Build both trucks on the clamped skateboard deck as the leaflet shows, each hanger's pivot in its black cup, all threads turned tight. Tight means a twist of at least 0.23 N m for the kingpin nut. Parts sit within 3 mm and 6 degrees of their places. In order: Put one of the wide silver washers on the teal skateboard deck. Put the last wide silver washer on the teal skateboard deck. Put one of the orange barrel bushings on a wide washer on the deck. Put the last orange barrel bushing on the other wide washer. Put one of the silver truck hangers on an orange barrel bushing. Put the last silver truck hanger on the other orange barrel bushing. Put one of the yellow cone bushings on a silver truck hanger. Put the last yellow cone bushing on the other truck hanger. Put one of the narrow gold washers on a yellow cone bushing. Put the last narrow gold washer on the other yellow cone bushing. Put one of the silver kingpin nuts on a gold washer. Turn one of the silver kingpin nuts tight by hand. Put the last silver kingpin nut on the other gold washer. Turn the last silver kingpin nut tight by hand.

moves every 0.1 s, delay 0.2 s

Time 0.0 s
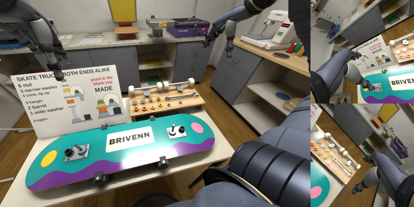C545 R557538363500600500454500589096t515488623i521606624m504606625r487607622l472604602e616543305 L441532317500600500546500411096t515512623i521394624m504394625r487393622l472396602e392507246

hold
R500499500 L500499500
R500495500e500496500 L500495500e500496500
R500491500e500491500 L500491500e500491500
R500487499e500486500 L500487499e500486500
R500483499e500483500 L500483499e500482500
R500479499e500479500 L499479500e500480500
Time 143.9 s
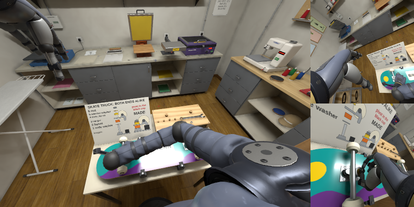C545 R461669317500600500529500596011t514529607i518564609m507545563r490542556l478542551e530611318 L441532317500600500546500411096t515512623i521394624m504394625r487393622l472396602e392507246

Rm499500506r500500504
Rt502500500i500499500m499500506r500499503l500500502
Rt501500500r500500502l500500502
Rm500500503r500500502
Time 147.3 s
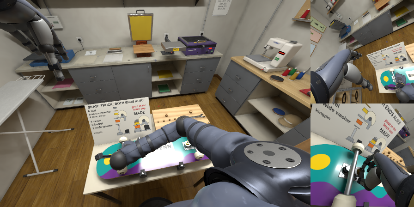C545 R461669317500600500506500600004t517534607i518561609m506544566r490540558l479540553e533608322 L441532317500600500546500411096t515512623i521394624m504394625r487393622l472396602e392507246

R500501499500515500500
R500501499500515500500m500501499r500501499
R501501499500515499500
R501501499500515499500e490504493
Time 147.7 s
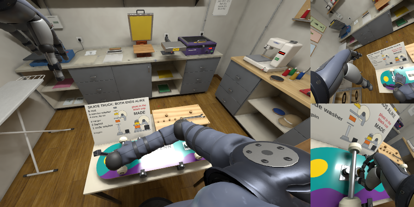C545 R461669317500600500525500597004t515534607i519561609m506544563r490541557l478541552e530611319 L441532317500600500546500411096t515512623i521394624m504394625r487393622l472396602e392507246

R501501499500514500500r500502499l500501499
R501501499500513500500
R501501499500511500500
R502501499500508500500
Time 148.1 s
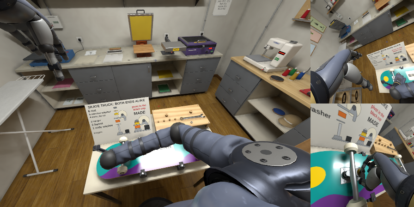C545 R461669317500600500544500590005t513534607i519561609m506545563r490543556l478542551e527612316 L441532317500600500546500411096t515512623i521394624m504394625r487393622l472396602e392507246

R502501498500506500500t510526481
hold
hold
hold
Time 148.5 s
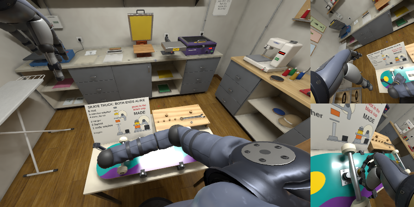C545 R461669317499600500550500586005t512534607i519561609m506545563r490543556l478542551e526613314 L441532317500600500546500411096t515512623i521394624m504394625r487393622l472396602e392507246

R501500499500500500500
hold
Rt511526480i506472478
hold
R500500500500500500500
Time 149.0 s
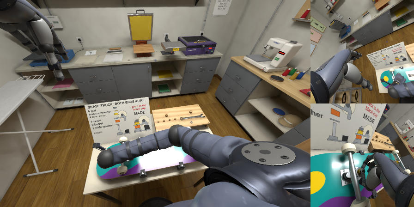C545 R461669317499600500550500587005t512534607i519561609m506545563r490543556l478542551e525613314 L441532317500600500546500411096t515512623i521394624m504394625r487393622l472396602e392507246

hold
hold
hold
Rt509520488i504479487
Rt503506497i501493497
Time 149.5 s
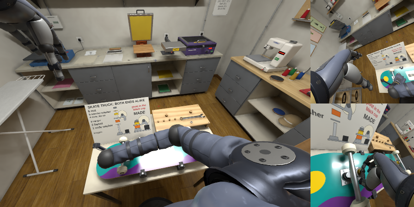C545 R460669318499600501549500587005t513534607i518561609m506545563r490543556l478542551e526613315 L441532317500600500546500411096t515512623i521394624m504394625r487393622l472396602e392507246

Rt500499500i500501500
Rt500498500i500503500
R500500499t500496501i500504500
Rt500495500i499505500m500500501
Rt502494500i499506499m500499505r500499502l500499501
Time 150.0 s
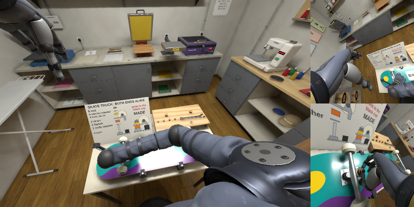C545 R460669317499600500549500587009t513530607i518564610m506545563r490543556l478542551e525613315 L441532317500600500546500411096t515512623i521394624m504394625r487393622l472396602e392507246

Rt503496499i499504498m500500506r500498506l500498503
Rt503498500m500500506r500498504l500498505
Rt503499499m500500506r500497504
R500500500t504500500i500499500m500499505r500499505l501498503
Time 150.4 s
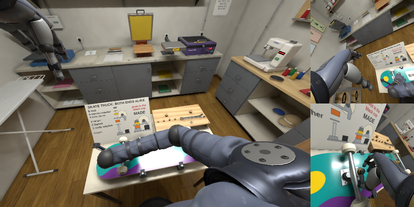C545 R461669317499600500549500587016t514526607i517569608m506544569r490541560l478540554e525613315 L441532317500600500546500411096t515512623i521394624m504394625r487393622l472396602e392507246

Rl501499503
Rt503500500r500501503l501499503
hold
Rr500500501
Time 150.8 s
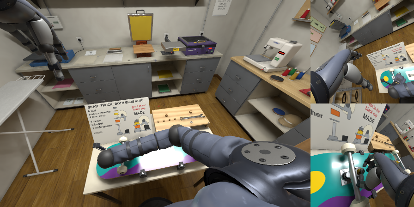C545 R461669317499600500549500587015t517526606i517568608m506543574r490540565l479539559e525613315 L441532317500600500546500411096t515512623i521394624m504394625r487393622l472396602e392507246

Rt502497500i500502500l500500501
R500500500500502499500
R501496499t501496501i499502500e496493505
R502487500e493477520
R509480505t500499500e499469528
R527484516500499499500t499501500e522476527
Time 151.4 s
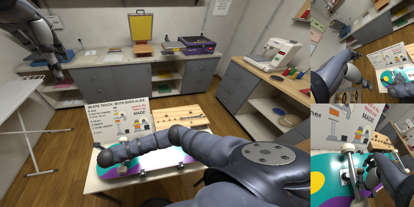C545 R461667317500600500551500586019t518523606i517570608m506543574r490540566l479539560e524609318 L441532317500600500546500411096t515512623i521394624m504394625r487393622l472396602e392507246

R545493526499497499500e545484524
R556498531499496500500e558486521
R559500533500496500500t499501500e563483517
R559500533500496500500e564480512
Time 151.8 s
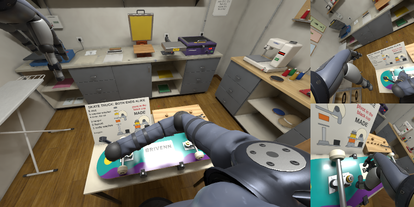C545 R475662325500600500548500588019t518523607i517570608m506543574r490540566l479539560e541600329 L441533317500600500546500411096t515512623i521394624m504394625r487393622l472396602e393507246

R557499533500496500500e564477506
R557500533500496500500e562475500
R557500533500496500500e560473495
R558499533500496500500e557473490
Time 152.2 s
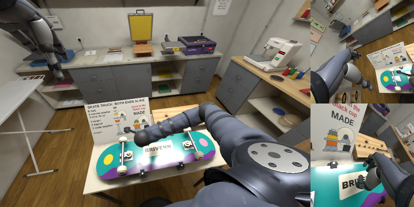C545 R500662340500600500543500590018t517524607i517570608m506543574r490540566l479539560e569590332 L441532317500600500546500411096t515512623i521394624m504394625r487393622l472396602e392507246

R558500533500496500500e553474485
R558500534500496500500e549474481
R558499534500496500500e543474479
R558499533500496500500e538475478
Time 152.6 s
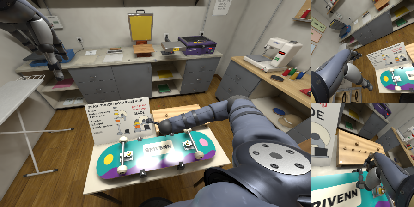C545 R526662355500600500537500593018t517524607i517570608m506543574r490540566l479539560e592578326 L441532317500600500546500411096t515512623i521394624m504394625r487393622l472396602e392507246

R557500533501496500500
R557503533501496500500
R556508532500496500500
R549519528500496500500
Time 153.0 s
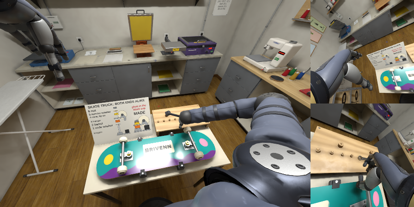C545 R551662370500600500531500595018t517524607i517570608m506543574r490540566l479539560e607569317 L441533317500600500546500411096t515512623i521394624m504394625r487393622l472396602e392507246

R538529522501497500500
R521529512501498500500
R507524504500499500500
R500515500
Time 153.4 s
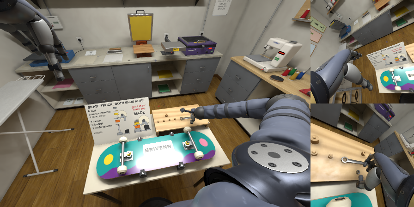C545 R571672381500600500526500597018t517524607i517570608m506543574r490540566l479539560e608571315 L441532317500600500546500411096t515512623i521394624m504394625r487393622l472396602e392507246

R499507500
hold
hold
hold
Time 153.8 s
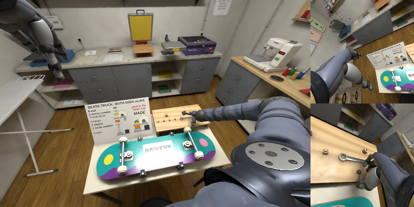C545 R571677381500600500525500597018t517524607i517570608m506543574r490540566l479539560e606573316 L441533317500600500546500411096t515512623i521394624m504394625r487393622l472396602e392507246

hold
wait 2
R500501499i500499500
R500508499t501505500i501495500e496502504
R500514500
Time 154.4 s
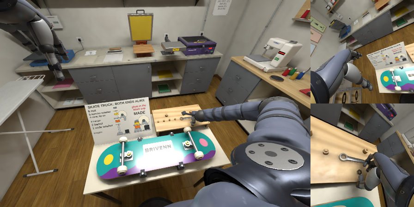C545 R571677381500600500525500597018t517524607i517570608m506543574r490540566l479539560e606573316 L441533317500600500546500411096t515512623i521394624m504394625r487393622l472396602e392507246

R500512501i501495500
R500509500i500495500
Rt500501500i500495500
Rt500502500i500495501
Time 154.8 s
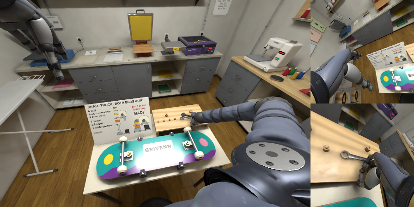C545 R572682381500600500525500597010t518529607i518564608m506543574r490540566l479539560e604575318 L441532317500600500546500411096t515512623i521394624m504394625r487393622l472396602e392507246

Rt500503500i501495500
Rt500504500i501495500
Rt500501499i500499499
Rt500503498i500497498m500500498r500501498l500501498
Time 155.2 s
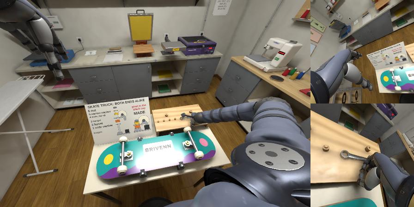C545 R572682382500600500525500597006t518531607i518559608m506543574r490540566l479539560e604575318 L441532317500600500546500411096t515512623i521394624m504394625r487393622l472396602e392507246

Rm500500497r500500497l501500497
Rt501504498i501495498m500500497l501501497
R500496500m500500497r500500497l501501497
R500490500500499500500m500500497r500500497
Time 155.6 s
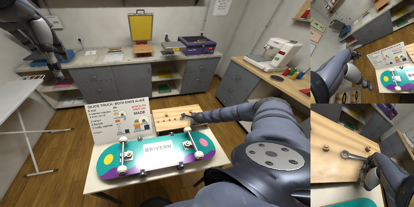C545 R571682381500600500525500597005t518532606i518560608m506543571r490540563l479539557e604575318 L441532317500600500546500411096t515512623i521394624m504394625r487393622l472396602e392507246

R499480499500496500500m500500497r500500497l500500498
R498470496500492500500t499502498m500500497r500500497l500500498
R494460485500485500500
R489456473500477500500m500500497r499501498l500501498
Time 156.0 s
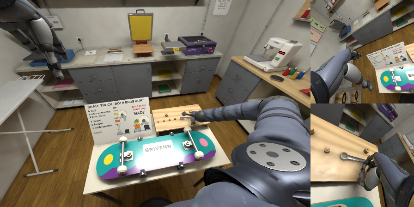C545 R571674380500600500519500598005t518532606i518560608m506544567r491540560l479540554e608570315 L441532317500600500546500411096t515512623i521394624m504394625r487393622l472396602e392507246

R484465459500472500500
R479478448500471501500
R477487443499471501500t500502499m500501499r500502499
R476491442499470500500
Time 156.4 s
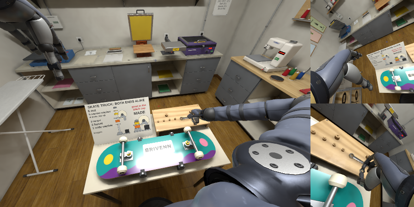C545 R564659364500600501481499598005t518532606i518560608m506544565r490541558l479541552e618559303 L441532317500600500546500411096t515512623i521394624m504394625r487393622l472396602e392507246

R477495445499472500500
R479499450499475501500
R485505464499483501500
R491509478500491500500
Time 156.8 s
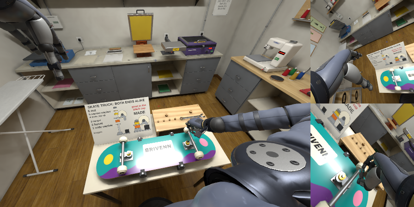C545 R554656341500600500443500582005t518532607i518560608m506545564r490543557l479541552e623554296 L441532317500600500546500411096t515512623i521394624m504394625r487393622l472396602e392507246

R495508489500495500500
R498505495
R500502498
hold
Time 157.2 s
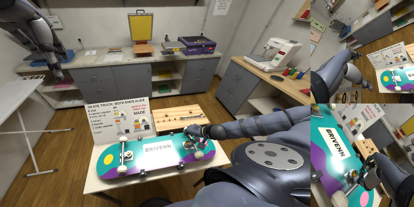C545 R552659334500600501435500576005t518532607i518560608m506545564r490543557l479541552e622555296 L441532317500600500546500411096t515512623i521394624m504394625r487393622l472396602e392507246

hold
hold
hold
hold
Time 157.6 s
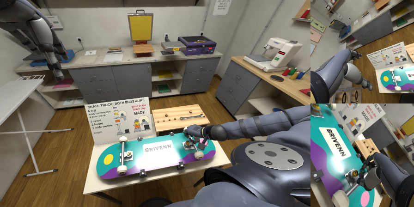C545 R552659334500600500435500576005t518532607i518560608m506545564r490543557l479541552e622555297 L441532317500600500546500411096t515512623i521394624m504394625r487393622l472396602e392507246

R500508501500499500500
R500515501500498500500
R500514501
R500509501
R500507500
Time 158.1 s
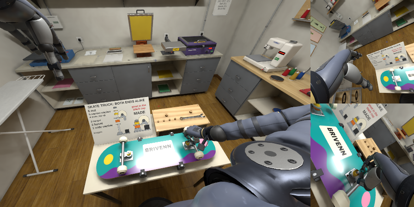C545 R552663335500600500434500575005t518532607i518560608m506545564r490543557l479541552e621557299 L441532317500600500546500411096t515512623i521394624m504394625r487393622l472396602e392507246

R500506500
R500505499
R500505499
hold
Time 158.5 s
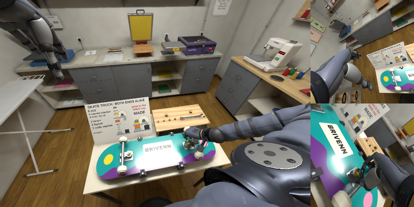C545 R552666335500600500434500575005t518532607i518560608m506545564r490543557l479541552e620559301 L441532317500600500546500411096t515512623i521394624m504394625r487393622l472396602e392507246

hold
hold
hold
R500502500
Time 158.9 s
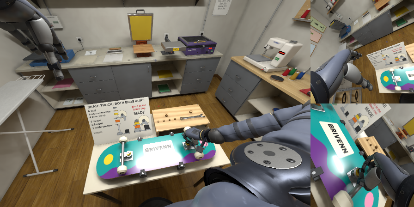C545 R552667335500600500434500575005t518532607i518560608m506545564r490543557l479541552e620559301 L441532317500600500546500411096t515512623i521394624m504394625r487393622l472396602e392507246

R500503500
R500503500500501500500
R500502500500505500500
R501502500499517500500
R501501500499528500500
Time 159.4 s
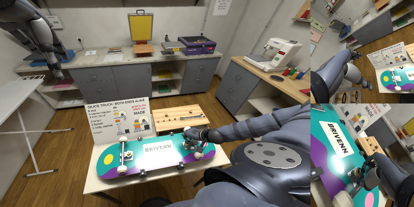C545 R552668335500600501435499576005t518532606i518560608m506545564r490543557l479541552e619560302 L441532317500600500546500411096t515512623i521394624m504394625r487393622l472396602e392507246

R501501499500534500500
R501501499500533500500e490512514
R501501499500520499500
R501501500500507499500
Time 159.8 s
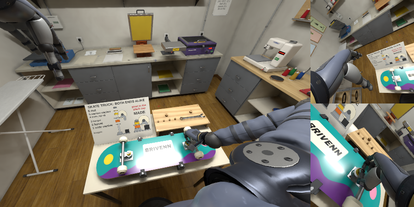C545 R552668335499600500472500596005t518532606i518560608m506545564r490543557l479541552e617564306 L441532317500600500546500411096t515512623i521394624m504394625r487393622l472396602e392507246

hold
hold
Rt499501499i500497499
Rt500499500i500499500
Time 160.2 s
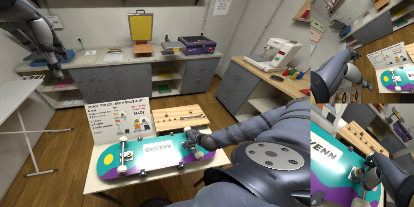C545 R552668334500600500483500599005t518532606i518560608m506545564r490543557l479541552e616565307 L441532317500600500546500411096t515512623i521394624m504394625r487393622l472396602e392507246

Rt500498500i500501500
Rt500497500i500503500
Rt500496501i500504500
Rt499494501i499507500m500499503r500500502l500500502
Rt499497500m500499506r500498504l500499502
Rm500499507r500500504l500498505
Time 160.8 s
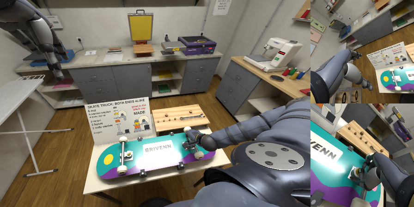C545 R553668334500600500483500599013t518527607i518565608m506544565r490543558l479541552e615565307 L441532317500600500546500411096t515512623i521394624m504394625r487393622l472396602e392507246

Rm500500506r500498506l500500503
Rm500500504l500500503
R496500498
R489500495l500500502
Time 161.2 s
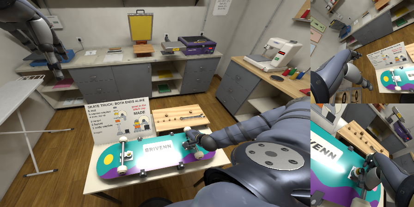C545 R553668334500600500483500599015t517525607i517568608m506543572r490541564l478540557e616565307 L441532317500600500546500411096t515512623i521394624m504394625r487393622l472396602e392507246

R488500492500499500500m500500501r500500501
R495500490l501500501
R508500493
R521500499l501499501
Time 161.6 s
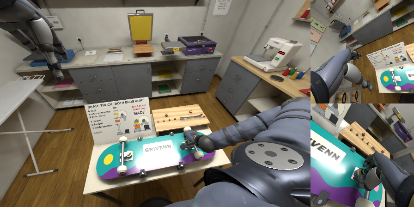C545 R549668332500600500482500598015t517525607i517568608m506543574r490540566l478540559e614567308 L441532317500600500546500411096t515512623i521394624m504394625r487393622l472396602e392507246

R521500509
R512501519
R494500518i500498499
R479500507
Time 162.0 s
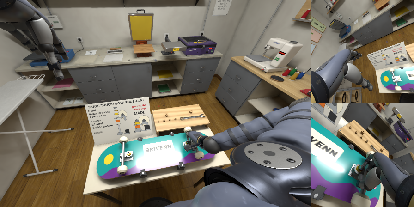C545 R556668334500600500482500598016t517525607i517569608m506543574r490540566l479539560e617563305 L441532317500600500546500411096t515512623i521394624m504394625r487393622l472396602e392507246

R479500493
R488499482
R506500482
R521500492
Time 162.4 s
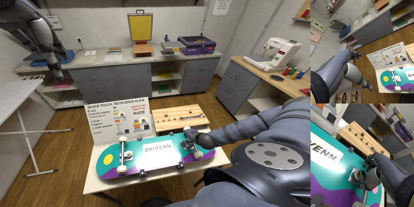C545 R549668334500600500482500598016t517525607i517568607m506543574r490540566l479539560e614567308 L441532317500600500546500411096t515512623i521394624m504394625r487393622l472396602e392507246

R521500506
R512501518
R494500519i500499500
R479500508
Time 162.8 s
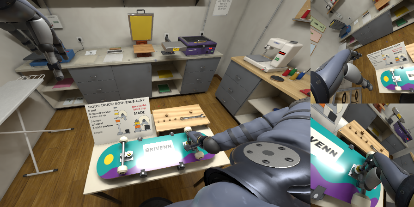C545 R555668333500600500482500598016t517525607i517568607m506543574r490540566l479539560e617564305 L441532317500600500546500411096t515512623i521394624m504394625r487393622l472396602e392507246

R478500493
R488499481
R506500481
R521500492
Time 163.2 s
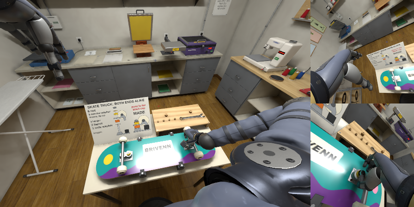C545 R549668334500600500482500598016t517525607i517568608m506543574r490540566l479539560e614567308 L441532317500600500546500411096t515512623i521394624m504394625r487393622l472396602e392507246

R521500507
R512501518
R494500519
R479500508e489509514
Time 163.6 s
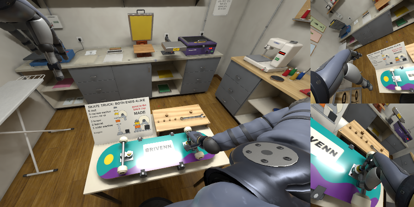C545 R555669335500600500482500598016t517525607i517568608m506543574r490540566l479539560e617564305 L441532317500600500546500411096t515512623i521394624m504394625r487393622l472396602e392507246

R478500493
R488499482
R506500481
R521500492
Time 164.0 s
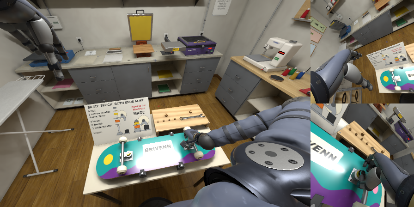C545 R549669334500600500482500598016t517525607i517568608m506543574r490540566l479539560e614567308 L441532317500600500546500411096t515512623i521394624m504394625r487393622l472396602e392507246

R521500507
R512501518
R493500519
R479500508
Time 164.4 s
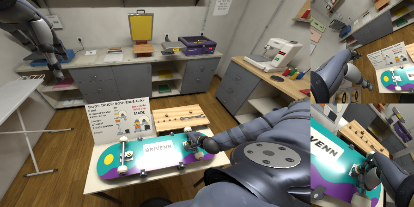C545 R555669334500600500482500598016t517525607i517569608m506543574r490540566l479539560e617564305 L441532317500600500546500411096t515512623i521394624m504394625r487393622l472396602e392507246

R479500493
R488499481
R506500481
R521500492
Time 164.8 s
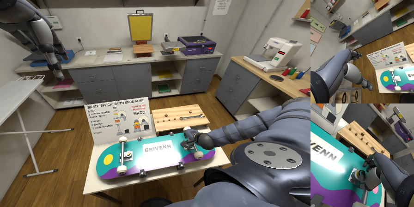C545 R549669334500600500482500598016t517525607i517568608m506543574r490540566l479539560e614567308 L441532317500600500546500411096t515512623i521394624m504394625r487393622l472396602e392507246

R521500507
R512501519
R494500519
R479500508
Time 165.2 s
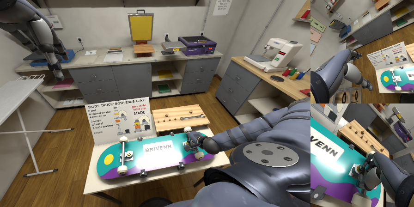C545 R555669333500600500482500598016t517525607i517569608m506543574r490540566l479539560e617564305 L441532317500600500546500411096t515512623i521394624m504394625r487393622l472396602e392507246

R479500493
R488498481
R505500481
R520500492
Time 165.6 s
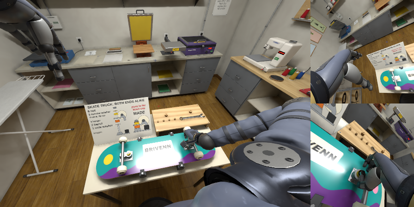C545 R549669335500600500482500598016t517525607i517568608m506543574r490540566l479539560e614567308 L441532317500600500546500411096t515512623i521394624m504394625r487393622l472396602e392507246

R521500507
R513501519
R494500519
R479500508e489509514
